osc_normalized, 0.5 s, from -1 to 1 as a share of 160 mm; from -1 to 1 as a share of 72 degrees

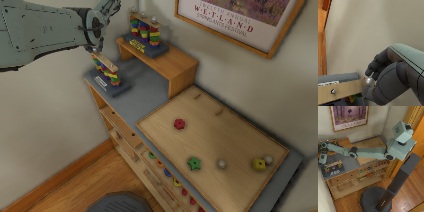R 673 348 178, -1 2 -100, -40 91 2, 27, tips 20 33 148, 31 80 149, 9 79 150, -14 49 80. Base. Camera 55 -283 678, 59 25 -76, 39 -92 0

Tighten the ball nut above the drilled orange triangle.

[0.005, -0.002, -0.003, 0.000, 0.000, -0.162, 0.66, -0.001, 0.008, 0.000, 0.000, -0.025, 0.000, 0.000, -0.029, 0.000, 0.000, 0.000, 0.000, 0.000, 0.000, 0.000]
